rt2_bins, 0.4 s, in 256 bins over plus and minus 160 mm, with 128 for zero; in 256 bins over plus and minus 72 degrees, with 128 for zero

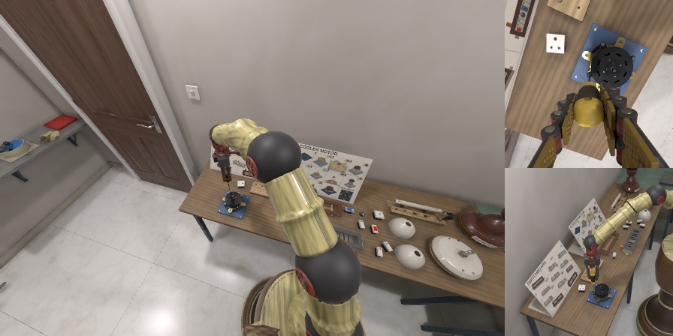R 596 374 235, -1 0 -100, -97 -23 1, 31. Base. Camera 54 201 958, 64 4 -77, 7 -100 0

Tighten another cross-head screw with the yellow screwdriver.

0 127 129 128 128 127 38 213 128 128 128
